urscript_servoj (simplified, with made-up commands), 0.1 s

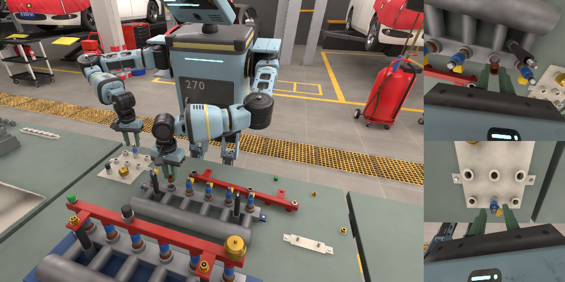R joints 94 62 -106 128 75 -76 -126, 332 -271 934, 0 -1 -100, 24 -97 1, 36. L joints 87 9 -90 75 -101 85 66, 483 1 942, -1 -1 -100, -1 -100 1, 21. Torso joints 509. Base. Camera 1019 340 1486, -80 -27 -54, -32 95 0
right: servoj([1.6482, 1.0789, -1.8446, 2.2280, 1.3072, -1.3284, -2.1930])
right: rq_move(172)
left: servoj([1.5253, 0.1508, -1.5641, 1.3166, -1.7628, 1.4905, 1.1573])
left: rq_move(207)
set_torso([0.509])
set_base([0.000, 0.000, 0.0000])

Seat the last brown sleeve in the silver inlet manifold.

right: servoj([1.6478, 1.0770, -1.8442, 2.2269, 1.3067, -1.3283, -2.1900])
left: servoj([1.5139, 0.1524, -1.5721, 1.3158, -1.7769, 1.4735, 1.1596])
left: rq_move(255)
